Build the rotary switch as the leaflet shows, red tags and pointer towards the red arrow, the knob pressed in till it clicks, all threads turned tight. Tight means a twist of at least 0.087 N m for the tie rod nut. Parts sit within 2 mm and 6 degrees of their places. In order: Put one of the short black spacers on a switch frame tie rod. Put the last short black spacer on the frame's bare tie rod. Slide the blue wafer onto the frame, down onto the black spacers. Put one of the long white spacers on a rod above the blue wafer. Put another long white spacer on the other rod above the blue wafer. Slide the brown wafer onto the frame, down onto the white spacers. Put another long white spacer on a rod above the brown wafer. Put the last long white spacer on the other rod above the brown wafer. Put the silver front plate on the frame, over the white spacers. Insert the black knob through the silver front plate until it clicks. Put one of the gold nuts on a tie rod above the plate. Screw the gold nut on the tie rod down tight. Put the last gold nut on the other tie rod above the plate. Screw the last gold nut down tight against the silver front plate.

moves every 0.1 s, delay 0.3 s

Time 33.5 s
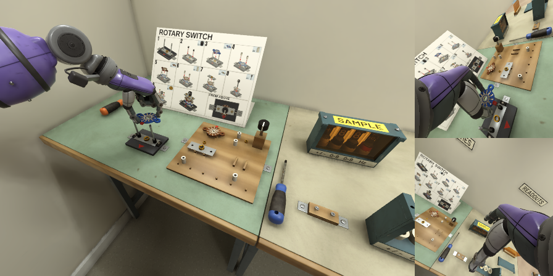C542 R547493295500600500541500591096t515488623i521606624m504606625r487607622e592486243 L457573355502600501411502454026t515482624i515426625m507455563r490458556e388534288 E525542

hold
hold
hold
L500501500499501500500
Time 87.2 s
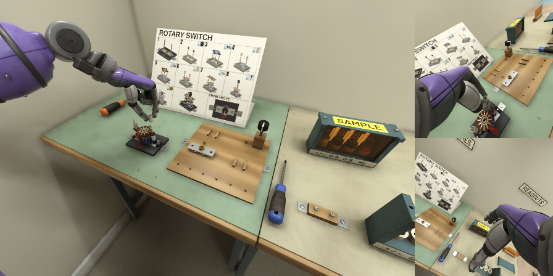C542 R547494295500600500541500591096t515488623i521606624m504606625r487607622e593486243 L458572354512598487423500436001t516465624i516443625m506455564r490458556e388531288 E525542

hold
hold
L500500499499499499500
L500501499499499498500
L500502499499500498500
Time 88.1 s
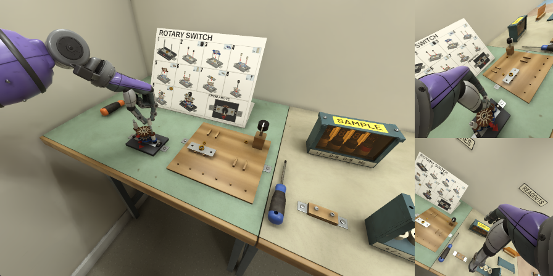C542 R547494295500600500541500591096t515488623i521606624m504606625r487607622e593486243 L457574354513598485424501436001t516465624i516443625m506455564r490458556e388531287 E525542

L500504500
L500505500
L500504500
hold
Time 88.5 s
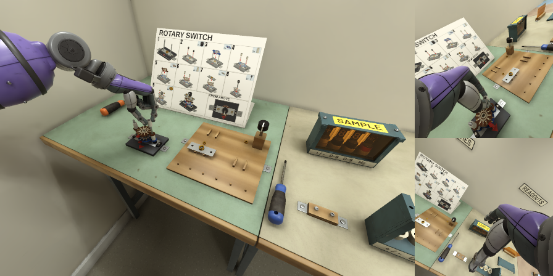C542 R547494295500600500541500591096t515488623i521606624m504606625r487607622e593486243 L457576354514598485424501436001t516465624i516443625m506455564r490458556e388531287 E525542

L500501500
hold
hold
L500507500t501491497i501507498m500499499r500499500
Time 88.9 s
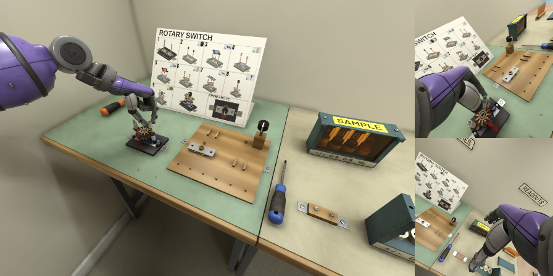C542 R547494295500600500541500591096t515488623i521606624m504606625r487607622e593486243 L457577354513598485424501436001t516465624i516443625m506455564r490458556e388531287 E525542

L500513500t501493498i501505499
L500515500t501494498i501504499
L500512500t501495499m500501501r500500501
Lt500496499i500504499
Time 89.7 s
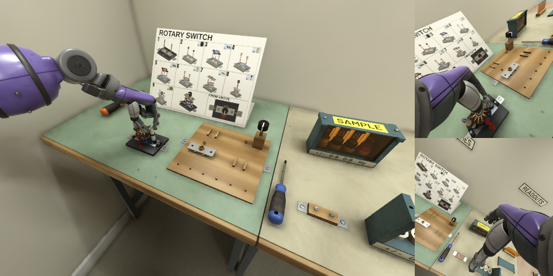C542 R547494295500600500541500591096t515488623i521606624m504606625r487607622e593486243 L457583354513598485424501436001t516465624i516442625m506456564r490457557e388532287 E525542

Lt500499500i500501500m500500499r500500499
L500501500t500501500i500499500
Lt500501500i500499500
Lt500502500i500498500
Lt500503500i499497500
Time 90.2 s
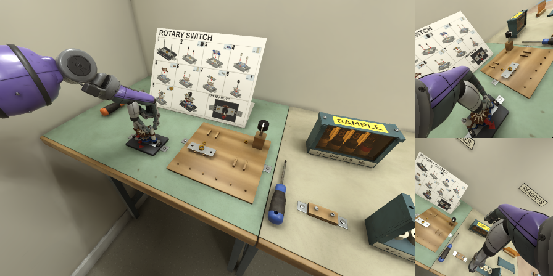C542 R547494295500600500541500591096t515488623i521606624m504606625r487607622e593486243 L457583354513598485424501436001t516465624i516441625m506456566r490458559e388532287 E525542

Lt500506500i499494500m500500501r500500501
Lt500511500i499489500m500499503r500501505
Lt500512500i500488500m500499504
Lm500500504r500501506
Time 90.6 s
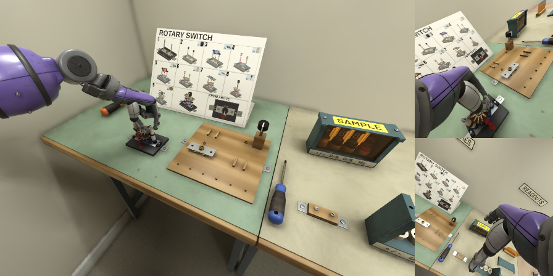C542 R547494295500600500541500591096t515488623i521606624m504606625r487607622e593486243 L457583354513598485424501436004t515467624i516439625m506456565r490458557e388532287 E525542

Lm500500504r500501504
Lm500502506r500501503
hold
L500499500m500501503r500500501
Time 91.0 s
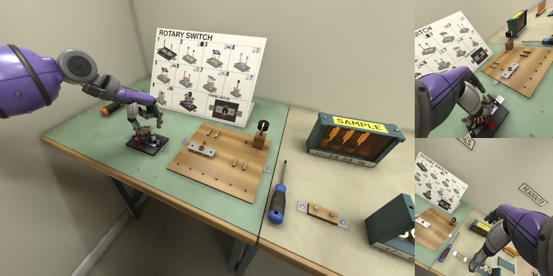C542 R547494295500600500541500591096t515488623i521606624m504606625r487607622e593486243 L457583354513598485424501436023t515479624i515427625m506455568r490459562e388532287 E525542

hold
L500498500
L500498500
L501492500500499500500
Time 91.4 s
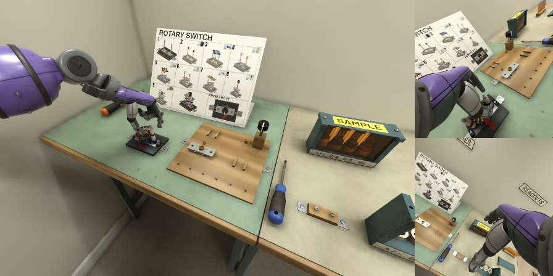C542 R547494295500600500541500591096t515488623i521606624m504606625r487607622e593486243 L457583354513598485424501436024t515481624i515426625m506457574r490460565e388532287 E525542

L504487499
L514485496502495501500
L527488493503491503500
L543497490504486505500
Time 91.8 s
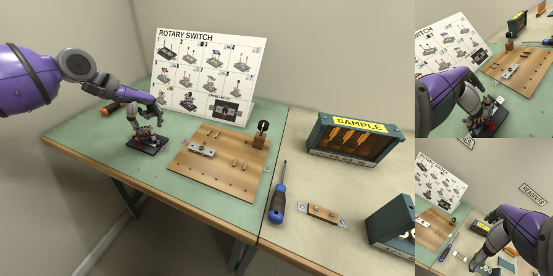C542 R547494295500600500541500591096t515488623i521606624m504606625r487607622e593486243 L457582354514598486424501435024t515481624i515426625m506457574r490460566e388532287 E525542

Re500500499 L555508488505483506500e518495524
L560514486506481506500
L557513487506481506500
L549516489505484505500
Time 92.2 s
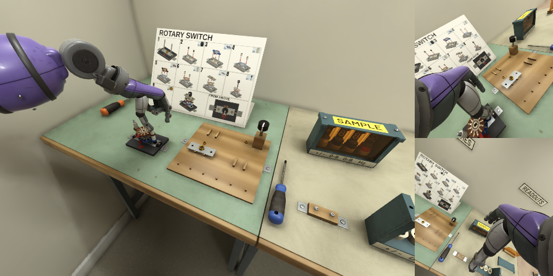C542 R547494295500600500541500591096t515488623i521606624m504606625r487607622e593486243 L464577353512599489430501429024t515481624i515426625m506457574r490460566e390531290 E525542

L536517492503488504500
L520517495502492502500
L508513498
L501508500
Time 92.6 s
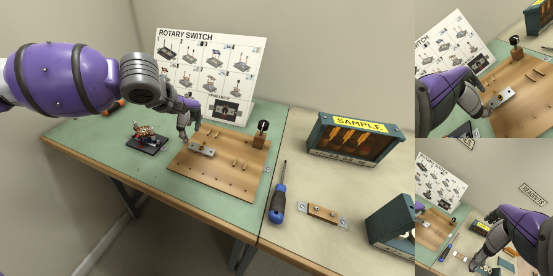C542 R547493295500600500541500591096t515488623i521606624m504606625r487607622e592486242 L489583347503600500452501412024t515481624i515426625m506457574r490460566e403530305 E525542

hold
hold
hold
L499504500
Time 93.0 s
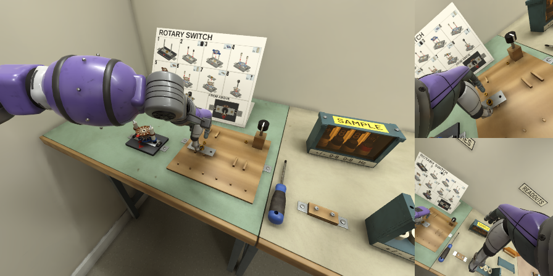C542 R547493295500600500541500591096t515488623i521606624m504606625r487607622e593486243 L495589346501600502458502409024t515481624i515426625m506457574r490460566e410531310 E525542

L499509500
L499513501
L500514501
L500512500
L500509500
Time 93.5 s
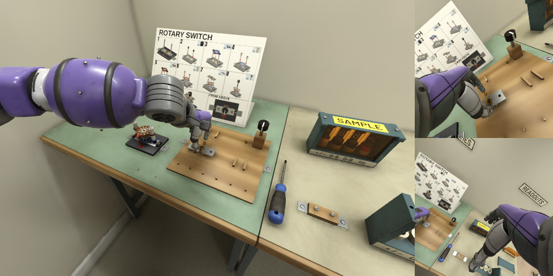C542 R547493295500600500541500591096t515488623i521606624m504606625r487607622e593486243 L495590346501600502458502409024t515481624i515426625m506457574r490460566e410532310 E525542

L500506500e502498501
L500504500e502497501
Le502498501
L500502500
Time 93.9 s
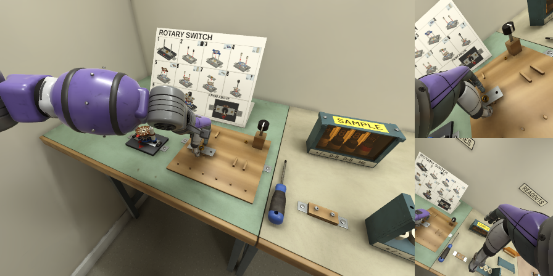C542 R547493295500600500541500591096t515488623i521606624m504606625r487607622e593486242 L495595346501600502458502409024t515481624i515426625m506457574r490460566e410534310 E525542

Lt500500501
hold
Lt500500501
hold
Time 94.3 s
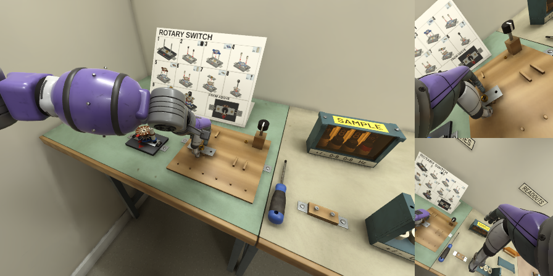C542 R547493295500600500541500591096t515488623i521606624m504606625r487607622e592486243 L495596346501600502458502409024t515481624i515426625m506457574r490460566e410533310 E525542

Lt500497500i500502500
L500501499t500494500i500504500
L500499500i500504500
L500499500500501500500t500494500i500504500
Lt500495500i500504500
L500499500500500500500i500504500
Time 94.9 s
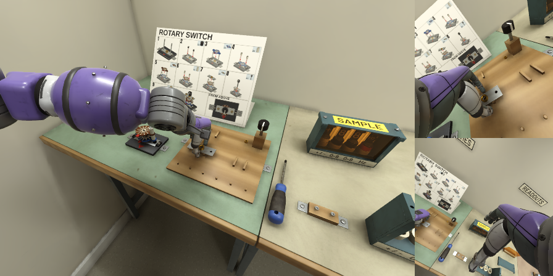C542 R547493295500600500541500591096t515488623i521606624m504606625r487607622e592486243 L495596346501600501458502409024t515480625i515426625m506457574r490460566e410533310 E525542

Lt500499499i499500500
Lt500495498i500504499m500500499
Lt501490497i501508498m500500497r500500497
Lt501489497i502511497
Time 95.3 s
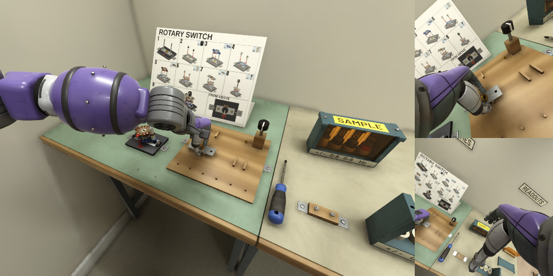C542 R547493295500600500541500591096t515488623i521606624m504606625r487607622e592486242 L495595346501600501458501409015t515474625i515431625m506457574r490460566e410533310 E525542

L500499500m500500497r500500497
L500493500m500500497r500500497
L500484500m500500497r500500497
L497472501m500500497
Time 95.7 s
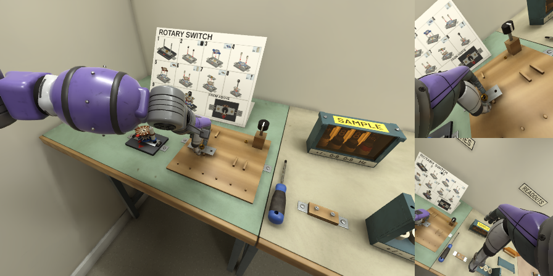C542 R547493295500600500541500591096t515488623i521606624m504606625r487607622e592486242 L495595346501600501458501409013t515472624i515432625m506457572r490460564e410533310 E525542

L491464502m500500497r500500497
L474465507
L457474511m500500497r500499497
L445483515
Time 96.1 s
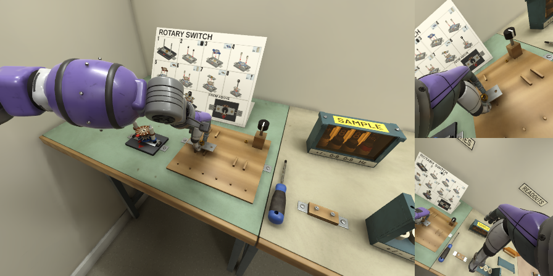C542 R547493295500600500541500591096t515488623i521606624m504606625r487607622e592486242 L494589346501600501458501409013t515472624i516432625m506457568r490460560e409531309 E525542

L440487516
L439488516m500499498r500499499
L443489515
L452495513
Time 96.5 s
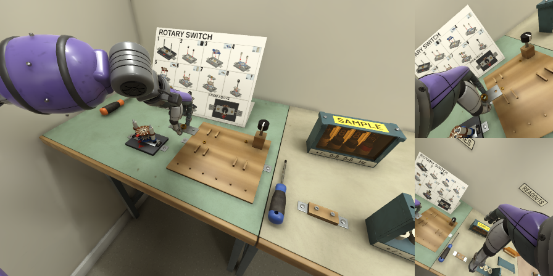C542 R547493295500600500541500591096t515488623i521606624m504606625r487607622e592486242 L479578350501600501458502409013t515472624i516432625m506457565r490459557e397529299 E525542

L463502510t501490498m500499499r500499499
L478507506
L491510502
L498508500
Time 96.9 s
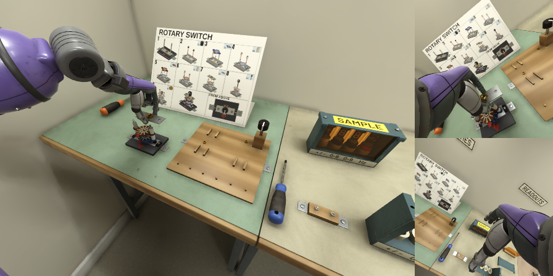C542 R547493295500600500541500591096t515488623i521606624m504606625r487607622e592486242 L455574356501600501458502409013t515472624i516432625m506456563r490458556e387531286 E525542

hold
hold
hold
L500500500500499501500
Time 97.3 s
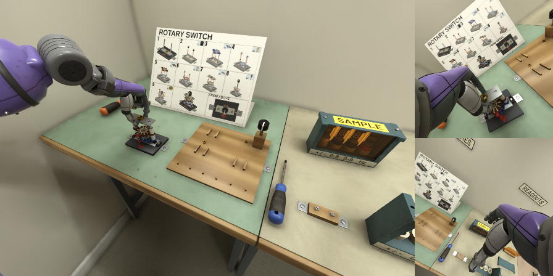C542 R547493295500600500541500591096t515488623i521606624m504606625r487607622e592486242 L449577358501600501458501409014t515472624i516432625m506455562r490457556e385532282 E525542

L500501499
L500502498500499502500
hold
L500502500
L500503500
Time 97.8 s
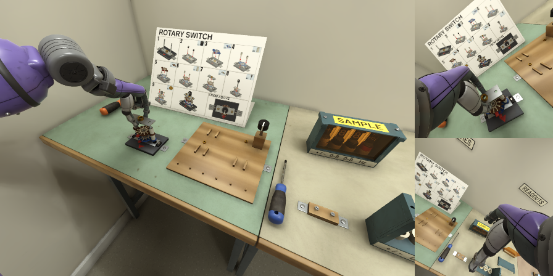C542 R547493295500600500541500591096t515488623i521606624m504606625r487607622e592486242 L449577358500600501459501409014t515472624i516432625m506455562r490457555e385532283 E525542

L500503500
L500502500
hold
L500501500
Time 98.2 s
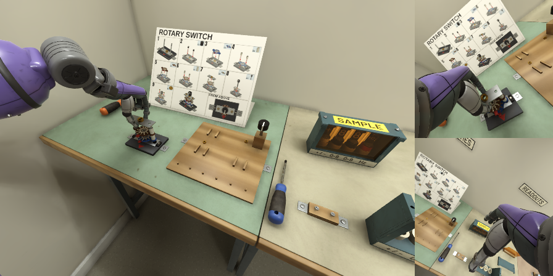C542 R547493295500600500541500591096t515488623i521606624m504606625r487607622e592486242 L449578357499600501459501409014t515472624i516432625m506455562r490457555e385532283 E525542

L500502499
L500502499
L500501500
hold
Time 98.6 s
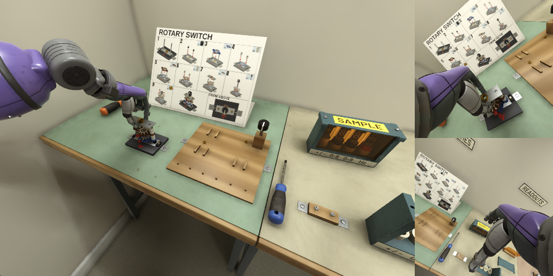C542 R547493295500600500541500591096t515488623i521606624m504606625r487607622e592486242 L449579357499600501459501409014t515472624i516432625m506455562r490457555e385532283 E525542

hold
L500500500
hold
L500502500t501492498i500508498
L500504500t501494499i500506499
L500505500t501495499i500505499m500500501r500500501
Lm500501502
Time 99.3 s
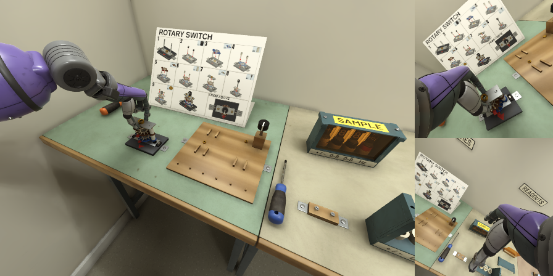C542 R547493295500600500541500591096t515488623i521606624m504606625r487607622e592486242 L449580357499600501459501409014t515472624i516432625m506455562r490457555e385532283 E525542

Lt501496499i501504499r500500502
Lt500496499m500501502r500501502
Lm500500502r500501502
Lt500497500i500503500
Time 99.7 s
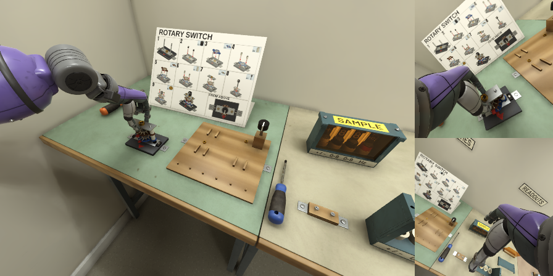C542 R547493295500600500541500591096t515488623i521606624m504606625r487607622e592486242 L449581357499600501459501409014t516473624i515432625m506455563r490457556e385532283 E525542

L500500500t500499500i500501500m500499500r500499500
Lt501500500i500499500m500500499r500499499
L500501500t500501500
Lt500502500i500498500
Lt500503500i500498500
Lt500505500i500495500
Lt500506500i500496500m500501504r500502504
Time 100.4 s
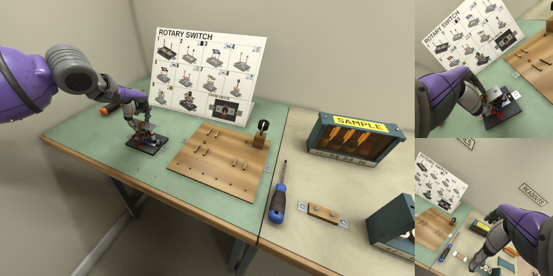C542 R547493295500600500541500591096t515488623i521606624m504606625r487607622e592486242 L449581357499600501459501409016t516474624i515430625m506455565r490457558e385532283 E525542

Lm500500506r500502506
Lm500500506r500502507
Lm500500506
L500499500r500500503
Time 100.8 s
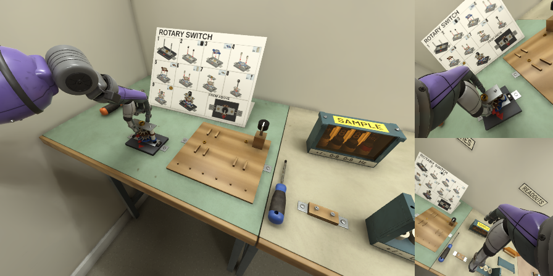C542 R547493295500600500541500591096t515488623i521606624m504606625r487607622e592486242 L449581357499600501459501409021t516478624i515427625m506456565r490457557e385532283 E525542

hold
L500499500r500500501
L500498500
L501492500
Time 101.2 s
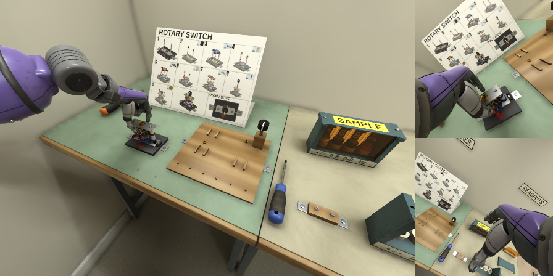C542 R547493295500600500541500591096t515488623i521606624m504606625r487607622e592486242 L449581357499600501459500409025t515481624i515425625m506456573r490460565e385532283 E525542

L503485500500501500500
L517481499500504500500
L534478498500508500500
Re501500500 L552483497500511500500e520489530
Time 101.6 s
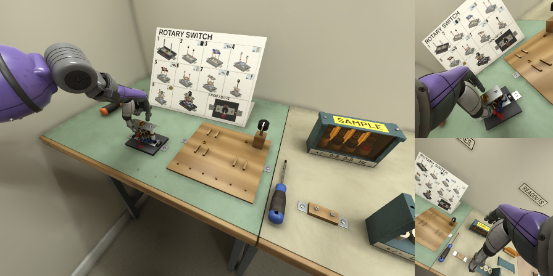C542 R547493295500600500541500591096t515488623i521606624m504606625r487607622e592486242 L449580357499600501459500409025t515481624i515425625m506456574r490460566e385532283 E525542

L562489496500514499500
L568492496500516500500
L568495495499515500500
L569494495499515499500
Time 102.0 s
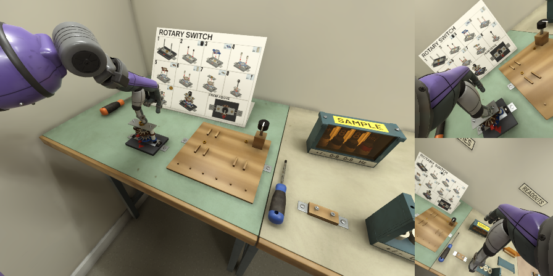C542 R547493295500600500541500591096t515488623i521606624m504606625r487607622e592486243 L462572356499600501450501413025t515481624i515425625m506456574r490460566e390530290 E525542

L568494495499515499500e545490532
L567494496500516499500e549488528
L568494496500516500500
L568495495500516500500
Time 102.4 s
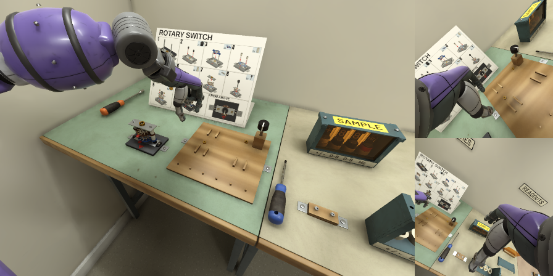C542 R547493295500600500541500591096t515488623i521606624m504606625r487607622e592486243 L490570355499600500432500426025t515481624i515425625m506456574r490460566e405526306 E525542

L567493495500515499500
L559497496500513499500
L548502497500511499500e542499508
L529508498500507500500e527501504
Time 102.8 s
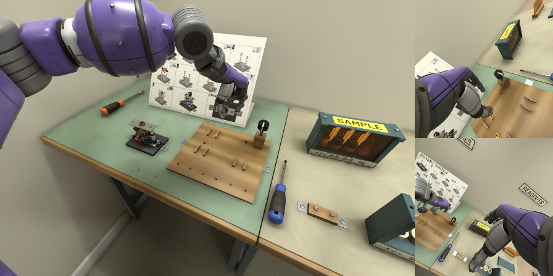C542 R547493295500600500541500591096t515488623i521606624m504606625r487607622e592486243 L518567353499600500418499443025t515481624i515425625m506456574r490460566e427522318 E525542

L513512499
L503510500
L500503501501500499500
hold
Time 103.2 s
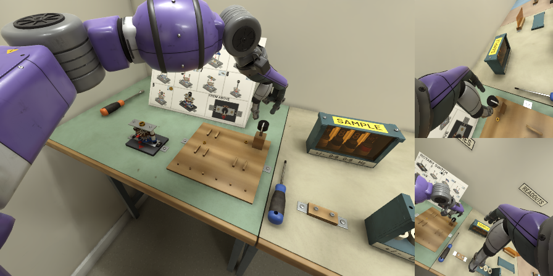C542 R547494295500600500541500591096t515488623i521606624m504606625r487607622e592486243 L539568352499600499409499457025t515481624i515425625m506456574r490460566e445522322 E525542

hold
L499505500
L499510500
L499514500
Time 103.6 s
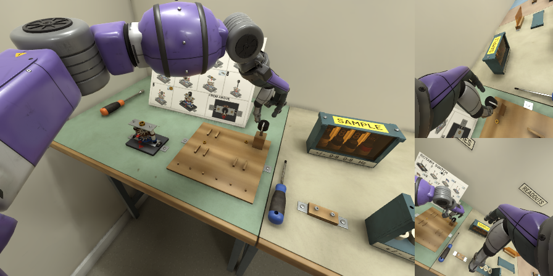C542 R547493295500600500541500591096t515488623i521606624m504606625r487607622e593486243 L540570352500600500409500458025t515481624i515425625m506456574r490460566e446523322 E525542

L499514500
L500511500
L500507500
L500504500
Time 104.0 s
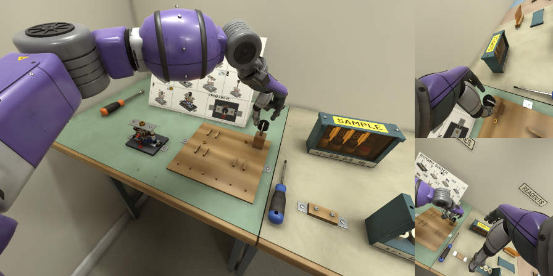C542 R547493295500600500541500591096t515488623i521606624m504606625r487607622e593486243 L539573352500600500409500458025t515481624i515425625m506456574r490460566e445525322 E525542

L500501500
hold
hold
hold
